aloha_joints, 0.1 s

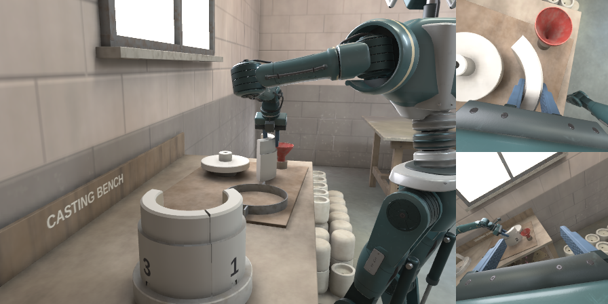R joints -33 28 76 134 -63 76 -26, 280 -388 385, 82 52 -22, 48 -85 -21, 110. L joints 77 43 -93 101 -106 56 10, 502 114 149, 25 -32 -91, -78 -63 0, 30. Torso joints 478. Base. Camera -453 1074 434, 76 -60 -23, -62 -79 1
[1.337, 0.746, -1.626, 1.769, -1.855, 0.985, 0.179, 0.27, -0.573, 0.491, 1.328, 2.340, -1.107, 1.332, -0.446, 1.00, 0.478, 0.000, 0.000, 0.000]

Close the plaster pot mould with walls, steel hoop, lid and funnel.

[1.372, 0.762, -1.603, 1.805, -1.831, 1.023, 0.187, 0.00, -0.573, 0.488, 1.329, 2.340, -1.106, 1.333, -0.448, 1.00, 0.478, 0.000, 0.000, 0.000]
